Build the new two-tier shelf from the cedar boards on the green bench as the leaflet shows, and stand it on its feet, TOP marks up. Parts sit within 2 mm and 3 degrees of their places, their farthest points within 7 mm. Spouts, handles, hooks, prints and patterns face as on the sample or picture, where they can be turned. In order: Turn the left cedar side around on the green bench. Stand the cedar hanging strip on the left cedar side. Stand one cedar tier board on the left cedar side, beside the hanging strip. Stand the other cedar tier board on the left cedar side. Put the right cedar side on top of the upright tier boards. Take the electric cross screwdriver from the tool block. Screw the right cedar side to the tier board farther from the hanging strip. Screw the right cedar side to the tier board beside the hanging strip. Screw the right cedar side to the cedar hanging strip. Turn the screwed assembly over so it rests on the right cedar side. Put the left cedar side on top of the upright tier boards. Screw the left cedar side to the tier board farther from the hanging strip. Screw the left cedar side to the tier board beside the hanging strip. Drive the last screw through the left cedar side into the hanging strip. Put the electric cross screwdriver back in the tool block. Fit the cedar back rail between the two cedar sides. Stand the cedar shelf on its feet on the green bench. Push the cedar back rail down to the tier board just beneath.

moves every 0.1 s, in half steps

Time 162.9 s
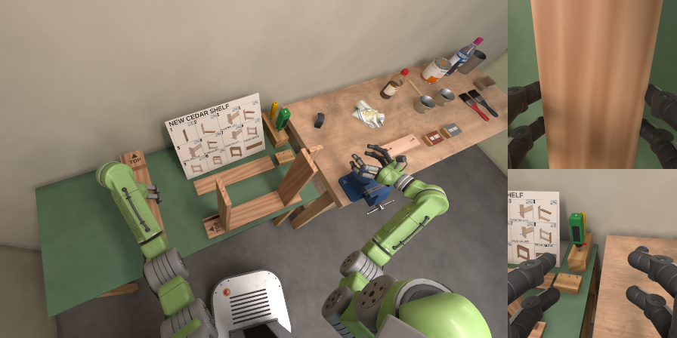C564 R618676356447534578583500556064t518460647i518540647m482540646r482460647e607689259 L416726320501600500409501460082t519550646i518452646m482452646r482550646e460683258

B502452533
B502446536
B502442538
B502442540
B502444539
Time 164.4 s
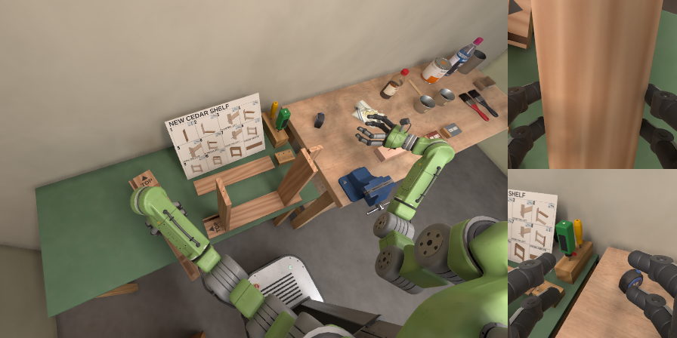C564 R629676390429534561565500576064t518460647i518540647m482540646r482460647e641689291 L443725302501600500422500437082t519550646i518452646m482452646r482550646e499683253

hold
hold
hold
hold
hold
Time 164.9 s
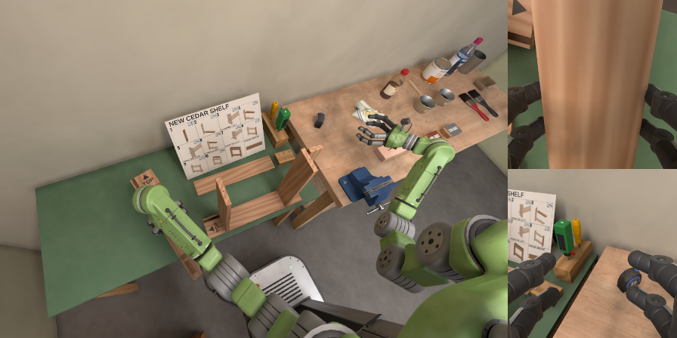C564 R630677391429534561565500576064t518460647i518540647m482540646r482460647e641689291 L444725303500600500422500437082t519550646i518452646m482452646r482550646e500683253

R491492487497498506500t500496500i500504500m500503500r500496500 L488476504506498506500
R483486477491494514500t500490500i500509500m500509500r500491500 L480452513511496512500
R474478469485490519500t500485500i500515500m500514500r500485500 L468428521516494517500
R468474461483488523500t500488500i500513500m500513500 L461416525520492521500
R462472455482486526500 L459404529522492524500
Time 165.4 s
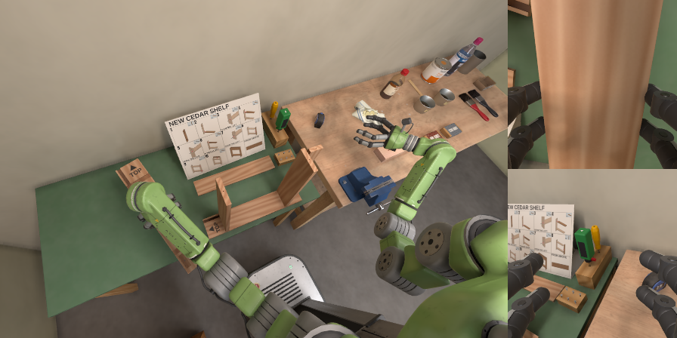C564 R624673385421530554560516579090t518447647i518553647m482552647r482447647e641688290 L437712307488599510425498434082t519550646i518452646m482452646r482550646e498680254

R459470454481486528500 L461402530523492526500
R459468454481486528500 L468400529525492525500
R461470453481486528500 L473398526527492524500
R461470453481486528500r500499500 L480398527528494526500
R461468453481486528500 L487398527528494526500
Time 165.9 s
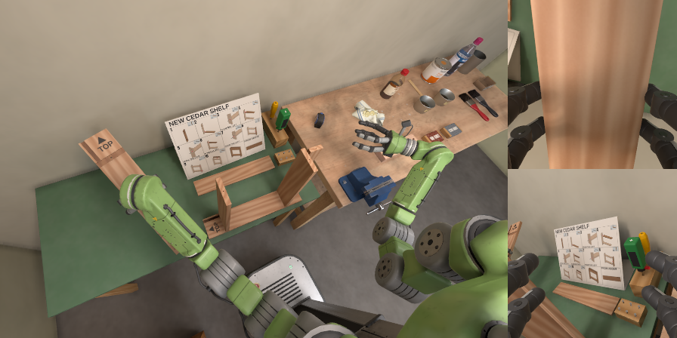C564 R612664372410516540543543579095t518445647i518556647m482556646r482445647e637688285 L427686316465589531431497428082t519550646i518452646m482452646r482550646e496676256

R462470455481484528500 L495400528529496525500
R462470455481484528500 L501400527529498525500
R463472456482486526500e493500490 L507404526529498525500e503504510
R464474458484488525500 L513406525530498522500
R469478464486490521500 L522410524530500522500
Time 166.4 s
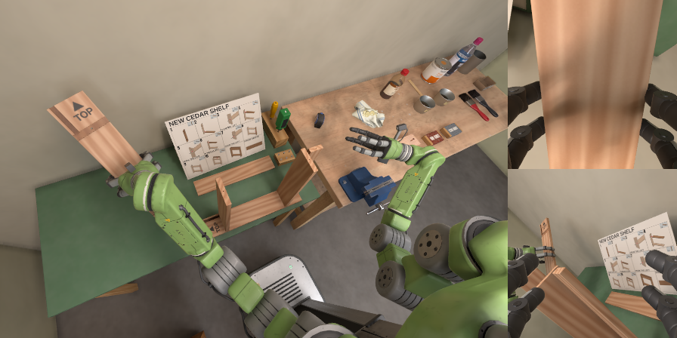C564 R602656360404499527520564574095t518445647i518556647m482556646r482444647e633689280 L427660324446568550433502426082t519550646i518452646m482452646r482550646e497676258

R479482473491492516500 L529412525532502521500
R491492484496494509500 L538418525532504521500
R499498494497498504500 L547422525534504521500
L553428524533506519500
L558434523534508516500
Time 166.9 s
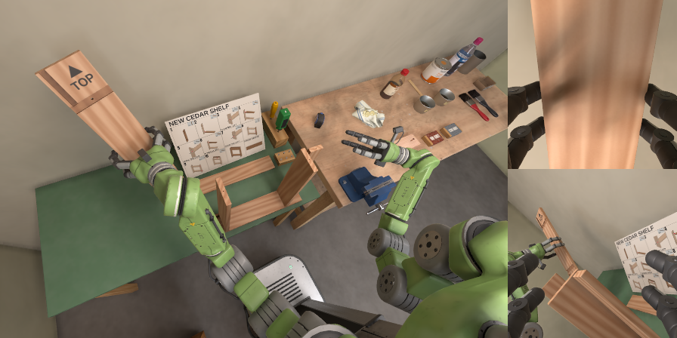C564 R598654357403493523512569571095t518445647i518556647m482556646r482444647e632689277 L437638332438539568430510430082t519550646i518452646m482452646r482550646e503679259

L563438521534510516500
L569444518534510513500
L574448515533512512500
L577452513535514511500
L580460509535514511500
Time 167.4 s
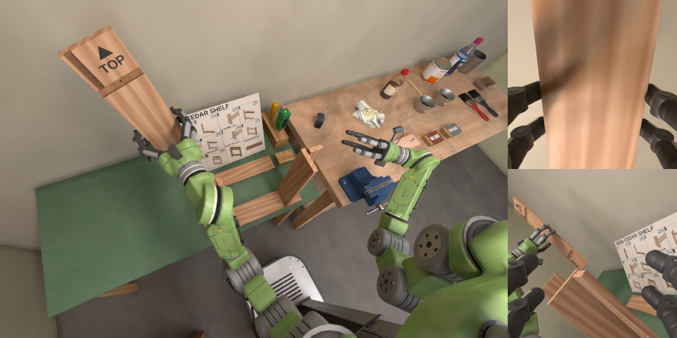C564 R598654357403493523512569571095t518445647i518556647m482556646r482444647e632689277 L455622338443508582421522442082t519550646i518452646m482452646r482550646e512686258

L582464504534514509500
L584466500535516506500
L583472499534518504500
L580476493533518503500
R501498497 L578478490532518501500
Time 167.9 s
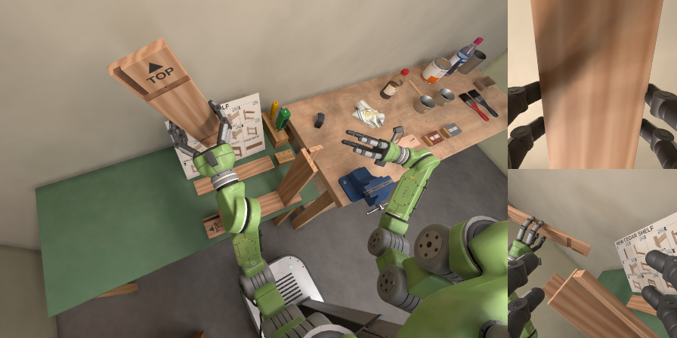C564 R599654357403493523512569571095t518445647i518556647m482556646r482444647e632689277 L478614339455479587413533463082t519550646i518452646m482452646r482550646e522695251

L578480485534520500500
L577482483534520500500
L574486481533522498500
L567488478533522498500
L564490475532522496500
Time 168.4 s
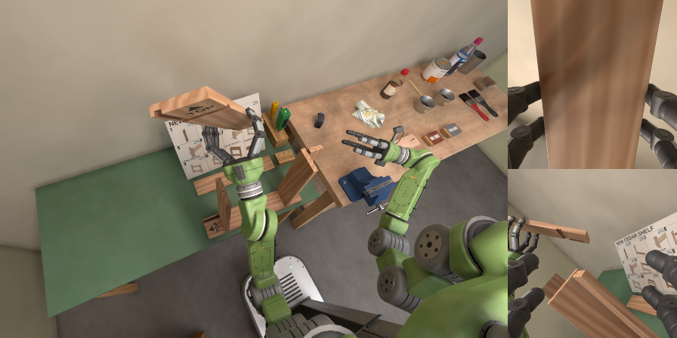C564 R599654357403493523512569571095t518445647i518556647m482556646r482444647e632689277 L498609334470453583409541491082t519550646i518452646m482452646r482550646e531702241

L560492472531520495500
L556496470531522495500
L554498469532522496500
L548500467531522495500
L544502467531522495500
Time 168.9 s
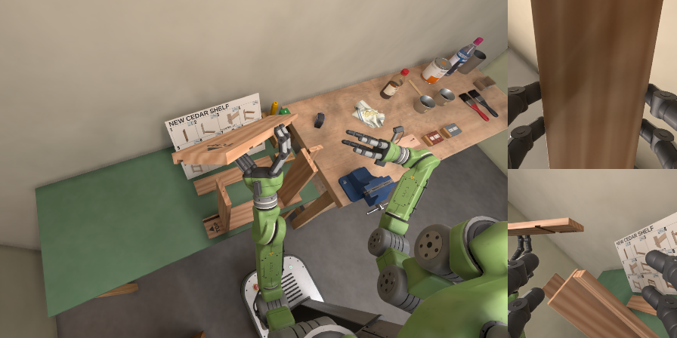C564 R599654357403493523512569571095t518445647i518556647m482556646r482444647e632689277 L512608327482434573412544518082t519550646i518452646m482452646r482550646e536707230

L542504468529522496500
L539506468528524494500
L537510467530524493500
L531516465530522493500e505498472
L527518465528524494500e503496476
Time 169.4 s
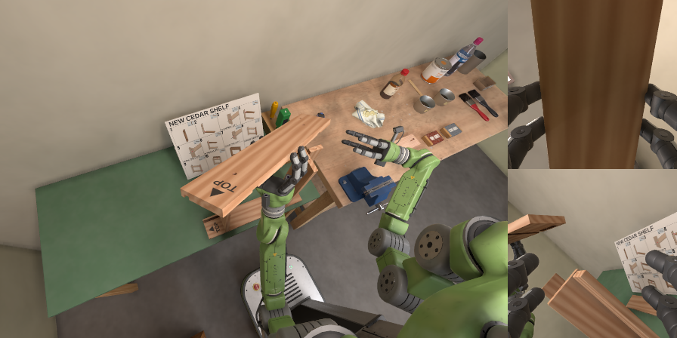C564 R599654357403493523512569571095t518445647i518556647m482556646r482444647e632689277 L524611317491416553423539550082t519550646i518452646m482452646r482550646e538709222

L524520464529524496500e500500484
L521526468529524496500e501504493
L517526468529524496500e499504498
L514530467530524497500e498504501
L513534468530524497500e498504505
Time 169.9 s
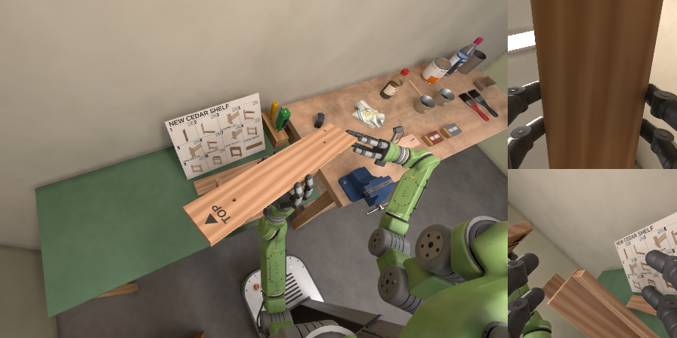C564 R599654357403493523512569571095t518445647i518556647m482556646r482444647e632689277 L529618308497405530438525574082t519550646i518452646m482452646r482550646e539709219

L511538469530524497500e498502508
L507542471529524498500e499502514
L503548476530524500500e499502523
L499554489528522501500e497502536
L493558529521514500500
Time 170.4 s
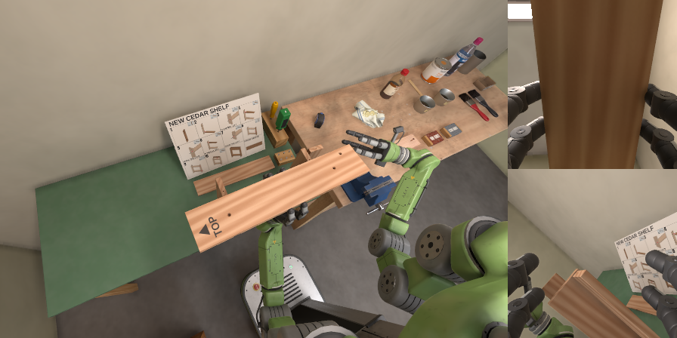C564 R599654357403493523512569571095t518445647i518556647m482556646r482444647e632689277 L532629300499400507455506589082t519550646i518452646m482452646r482550646e538710223

L486562567509506500500
L485560585
L484554584
L488546563500500500500
L491540539
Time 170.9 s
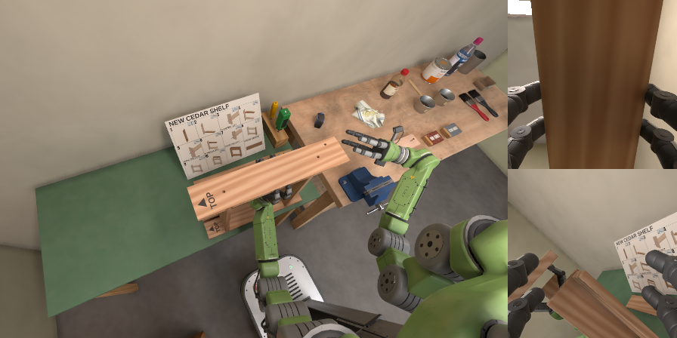C564 R599654357403493523512569571095t518445647i518556647m482556646r482444647e632689277 L528647320500400500460500591082t519550646i518452646m482452646r482550646e536707243

L496534518
L499528503
L501514497
hold
hold
hold
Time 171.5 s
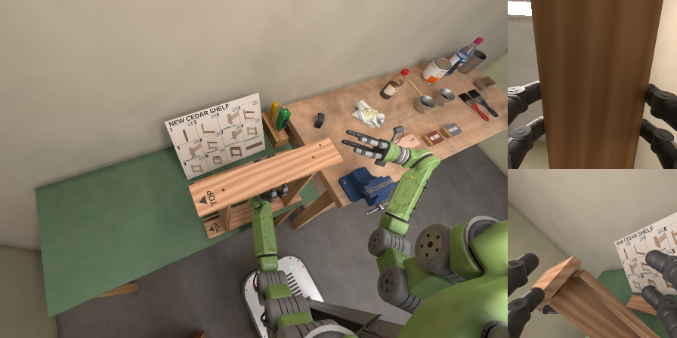C564 R599654357403493523512569571095t518445647i518556647m482556646r482444647e632689277 L528653322500400500460500591082t519550646i518452646m482452646r482550646e536707246

L498502501
L499508503
L498510505
L498508505
hold
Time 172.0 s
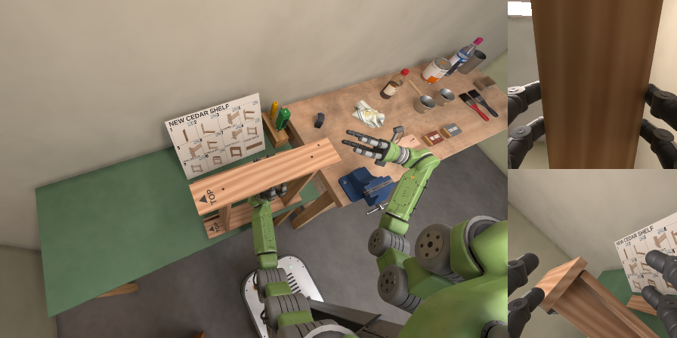C564 R599654357403493523512569571095t518445647i518556647m482556646r482444647e632689277 L527656324500400500460500591082t519550646i518452646m482452646r482550646e536706248

hold
hold
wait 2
L501500497
L501502497
L501500497
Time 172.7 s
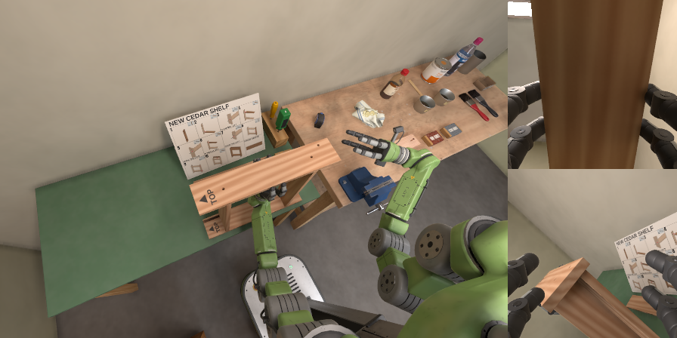C564 R599654357403493523512569571095t518445647i518556647m482556646r482444647e632689277 L527656324500400500460500591082t519550646i518452646m482452646r482550646e536706248

hold
hold
hold
L499496498
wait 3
R500500496 L500500496
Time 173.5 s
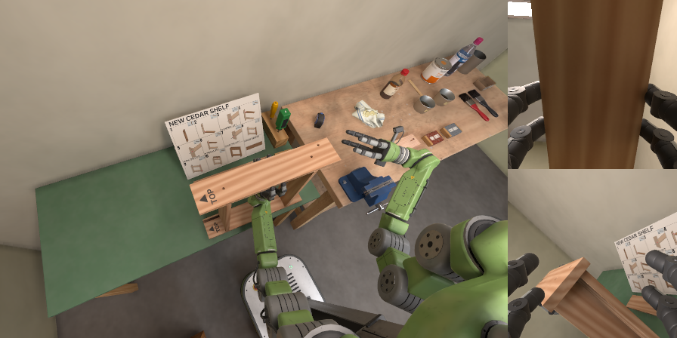C564 R599654357403493523512569571095t518445647i518556647m482556646r482444647e632689277 L528656325500400500460500591082t519550646i518452646m482452646r482550646e536706249

R500508496e501512502 L500506496e499508503
R500514496e502518504 L500512496e499514503
R499510498e502514504 L499508498e499510503
Le499502503
hold
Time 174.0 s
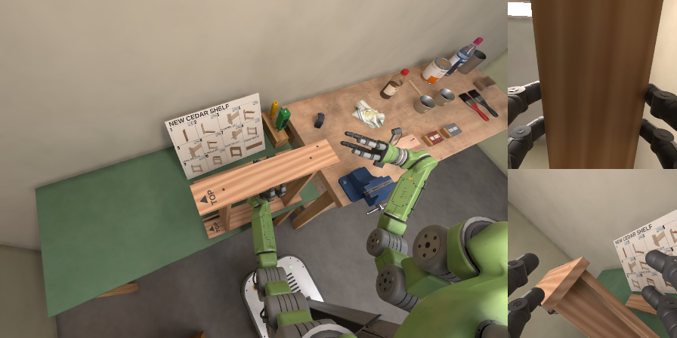C564 R599656357403493523512569571095t518445647i518556647m482556646r482444647e632691277 L528658325500400500460500591082t519550646i518452646m482452646r482550646e536708249

hold
Lt500478498i501534495m501535494r501465495
L500498496t500495500i500508500m500508500r500492500
Lt500501500i500499500m500499500r500501500
Lt500501500i500499500m500499500r500501500
L499498498t500501500i500498500m500498500r500501500
R500498496 Lt500502500i500498500m500498500r500502500
Lt500505500i500495500m500495500r500505500
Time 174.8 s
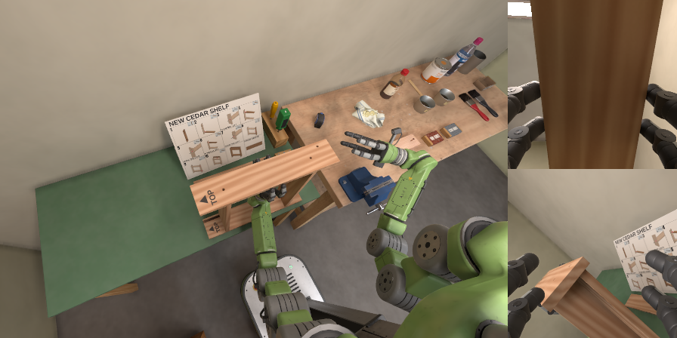C564 R599657357403493523512569571095t518445647i518556647m482556646r482444647e632691277 L528658325500400500460500591088t519553646i518448646m482448646r482553646e536708249

Lt500503500i500496500r500504500
Lm500497500r500501500
R497500499502500499500t500503500i500498500m500497500r500502500 Lt500499500
R490510510503504494500t500508500i500492500m500491500r500507500
R480524522504510486500t500512500i500488500m500488500r500511500
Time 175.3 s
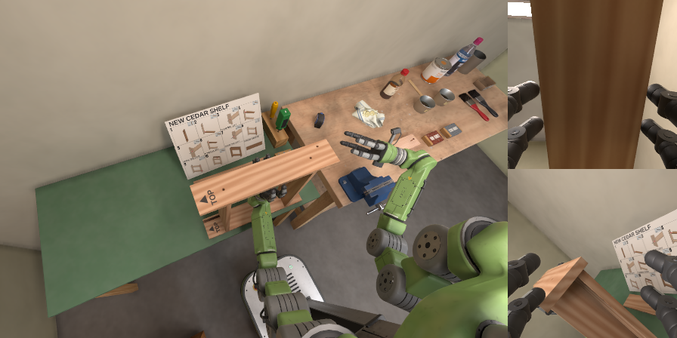C564 R598658358403495524514568572090t518448647i518554647m482553646r482446647e632691278 L528658325500400500460500591094t519555646i518445646m482445646r482555646e536708249

R470538537505514479500i500488500m500488500r500511500
R459548547506518474500t500506500i500495500m500495500r500510500
R457554550510520472500t500503500i500495500m500495500r500504500
R458556552512522471500t500499500i500499500m500499500r500500499
R458556552512524471500t500497500i500492500m500492500r500505500
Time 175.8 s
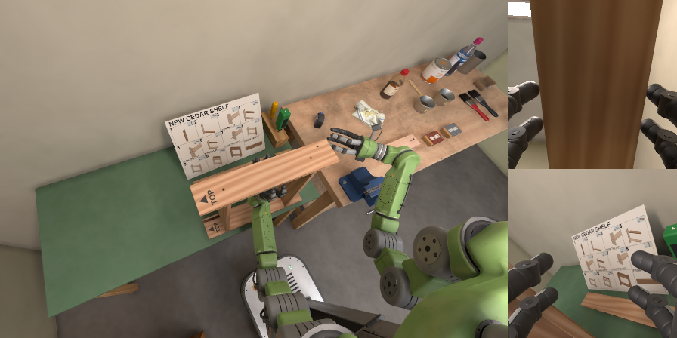C564 R588671372409514539540557572069t518457647i518542647m482542646r482458647e629693278 L527658325500400500460500591094t519555646i518445646m482445646r482555646e536708249

R458556549512524471500t500501500i500498500m500498500r500502500
R459558547512522471500t500503500i500497500m500497500r500503500 L500498496
R462558548514522472500t500506500i500497500m500497500r500504500
R464558547515524474500t500503500i500501500m500501500r500499500
R465560544515524474500m500502500r500499500
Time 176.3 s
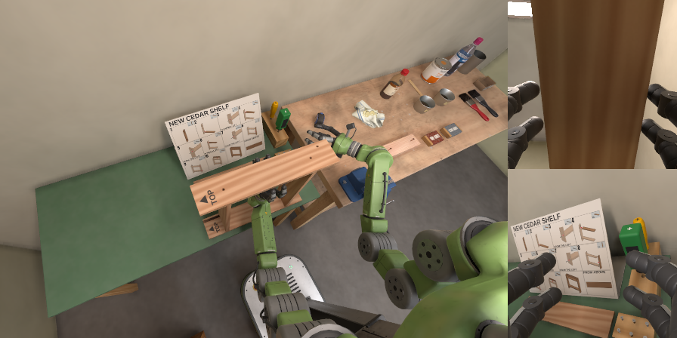C564 R578688386424529558565536567061t518460647i518538647m482537647r482462647e626696277 L528658324500400500460500591094t519555646i518445646m482445646r482555646e536708248

R466562543515524474500
R468564542516524475500
R470564541518522474500
R471562536519520476500
R477550528516514480500
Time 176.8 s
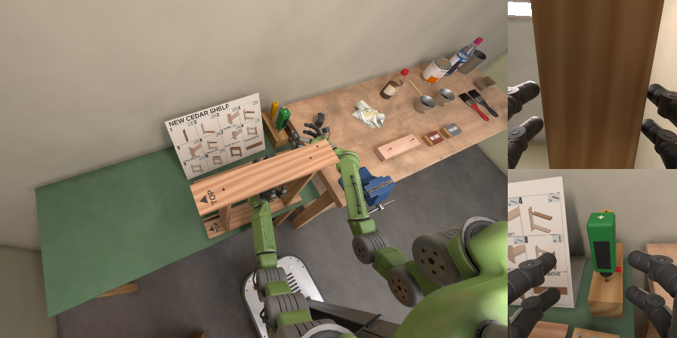C564 R570705398445535576583509556063t518460647i518540647m482540646r482460647e623700277 L527658324500400500460500591094t519555646i518445646m482445646r482555646e536708248

R482538521512510484500
R490518510
R498506501
hold
hold
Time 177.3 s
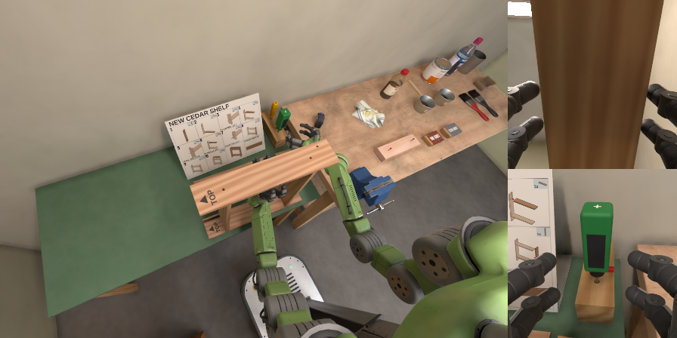C564 R568710401451534580585500552063t518460647i518540647m482540646r482460647e622700278 L527658324500400500460500591094t519555646i518445646m482445646r482555646e536708248

hold
hold
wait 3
R493504517502502499500
R482512539
R470520559500502500500
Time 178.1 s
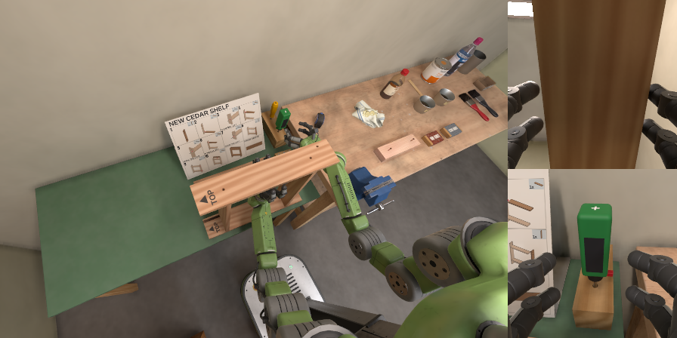C564 R566711406452534581586500552063t518460647i518540647m482540646r482460647e620700282 L528658324500400500460500591094t519555646i518445646m482445646r482555646e536708248

R464526569
R468522563500502500500
R474516545
R481512528
R485508519
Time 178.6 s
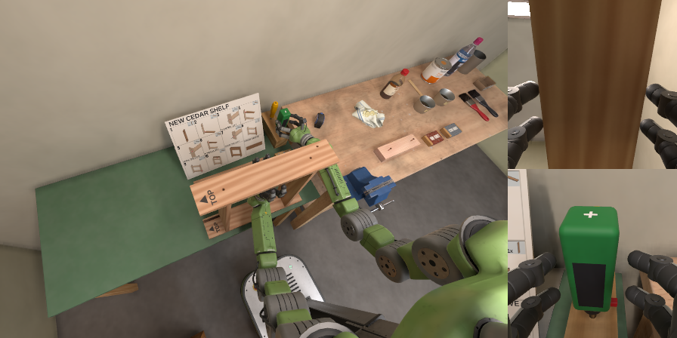C564 R558717421452534581586500551063t518460647i518540647m482540646r482460647e615697297 L527658325500400500460501591094t519555646i518445646m482445646r482555646e536708248

R492504511
hold
hold
hold
Rt500503500i500497500m500497500r500503500
Rt500505500i500495500m500495500r500505500
